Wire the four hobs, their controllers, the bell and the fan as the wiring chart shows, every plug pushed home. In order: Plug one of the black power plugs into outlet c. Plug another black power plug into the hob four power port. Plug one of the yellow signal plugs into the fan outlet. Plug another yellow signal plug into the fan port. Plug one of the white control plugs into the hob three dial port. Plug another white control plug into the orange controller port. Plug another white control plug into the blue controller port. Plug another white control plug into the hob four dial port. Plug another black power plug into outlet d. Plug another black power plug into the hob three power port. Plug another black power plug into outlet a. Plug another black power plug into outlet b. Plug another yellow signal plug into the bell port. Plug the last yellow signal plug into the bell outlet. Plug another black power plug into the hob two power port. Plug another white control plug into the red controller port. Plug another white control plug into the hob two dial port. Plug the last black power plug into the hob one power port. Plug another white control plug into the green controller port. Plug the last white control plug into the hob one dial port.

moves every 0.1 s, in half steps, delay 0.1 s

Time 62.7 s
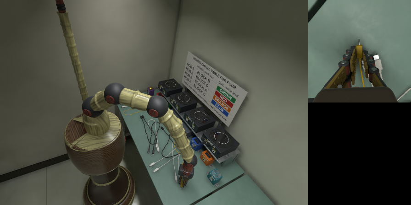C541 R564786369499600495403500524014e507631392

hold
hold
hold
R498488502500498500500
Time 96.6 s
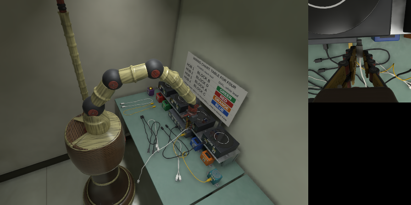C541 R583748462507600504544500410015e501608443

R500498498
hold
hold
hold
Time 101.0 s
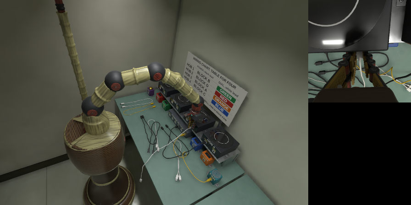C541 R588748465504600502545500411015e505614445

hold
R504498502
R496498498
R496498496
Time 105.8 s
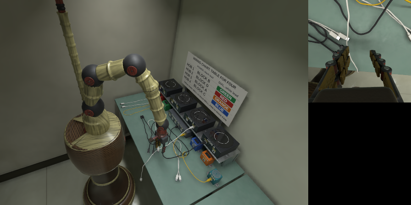C541 R523757415505600504557500418050e478592418

R420548449498496502500e509528459
R433548459e511532463
R452544469498498500500
R469536482
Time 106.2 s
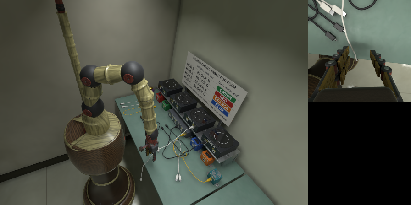C541 R508768405504600504559501419050e477597410

R485522493
R492510499
hold
R498496500500500500500
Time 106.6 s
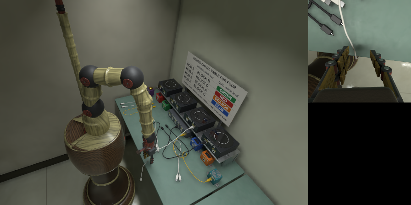C541 R505772403504600503559500419050e477602407

hold
R498498500
R496502502500498500480
R493512509498496502500
R487524513496494504500
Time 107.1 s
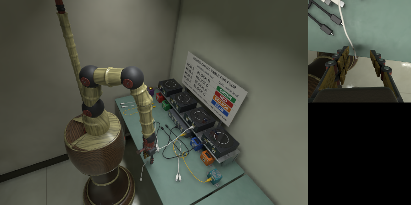C541 R505773403504600503560500420050e479603408

R487538513496494506500
R487544511496494504500
R492542507
R494532502
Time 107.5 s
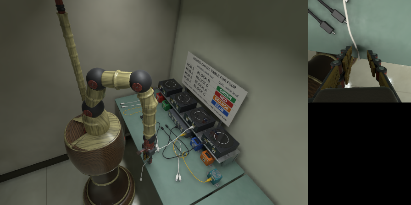C541 R503782406500600500563500422030e490610408

R494522500500500500500
R494512500
R498506502
hold
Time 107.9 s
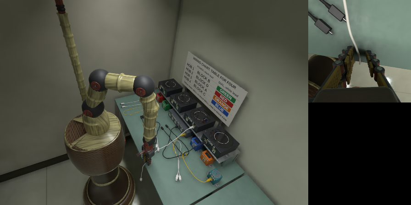C541 R502786406500600500563500423030e491613408

hold
R500502502500500500490
R500502502500500500490
R500502502500500498490
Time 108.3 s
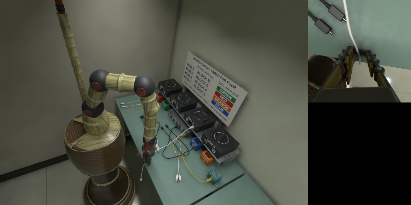C541 R502786406499600500563500423030e492613407

hold
hold
R500502502500500500500
R500502500500500500476
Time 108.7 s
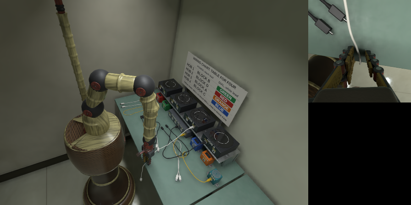C541 R502786406500600500563500422021e492613408

hold
hold
hold
hold
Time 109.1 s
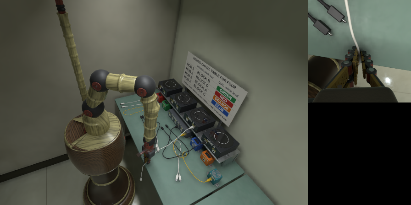C541 R503786406500600500563500422003e491613408

hold
hold
hold
R498490500
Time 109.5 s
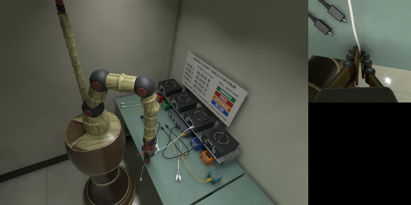C541 R503786406500600500563500422002e491613408

R496472500
R496450500
R494426500
R496414500
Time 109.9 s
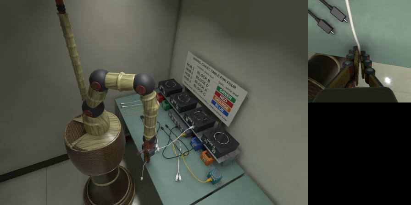C541 R503779405500600500563500422002e489604408

R496416500
R496422502
R498416500
R498406500
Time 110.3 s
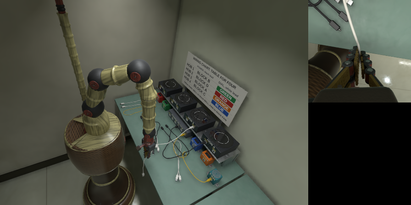C541 R503764405500600500563500423002e483592409

R500400498
R502400498
R504402496
R508408493
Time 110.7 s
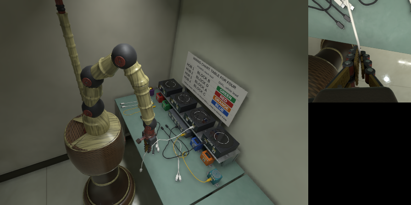C541 R503744405501600500563500423002e466577413

R515422489500498502500
R525438484500496502500
R546452475500492500500
R566462463500486500500
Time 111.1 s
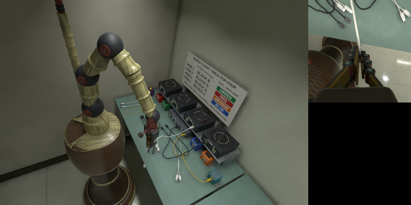C541 R507727402500600500565500424002e454569415

R577472457500480500500
R581482454500478500500
R581490452498478500500
R579496452498478498500
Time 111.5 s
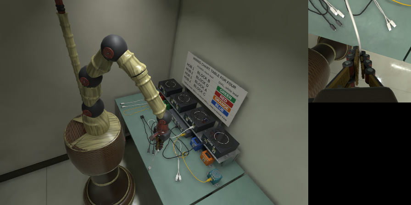C541 R522722394499600501574501433002e460571412

R573502457500480498500
R564504463500482498500
R548506473498484498500
R531504482498490498500
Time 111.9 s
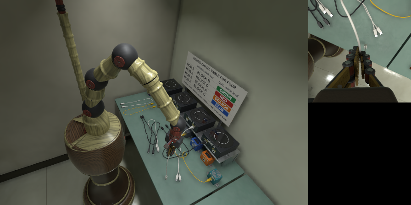C541 R540723384499600501584501446002e472578406

R513502491498494498500
R502498498500498498500
hold
hold
